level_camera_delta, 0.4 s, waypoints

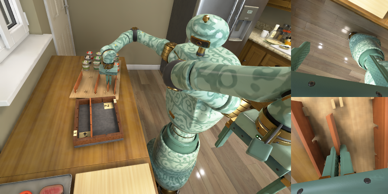R -171 612 870, -1 100 0, -100 -1 -8, 5. L 254 311 175, 0 100 0, -40 0 91, 110. Base. Camera 649, 8 63 77, 99 -13 0

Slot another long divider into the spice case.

R502438471500498500495 L500500500 B500500500
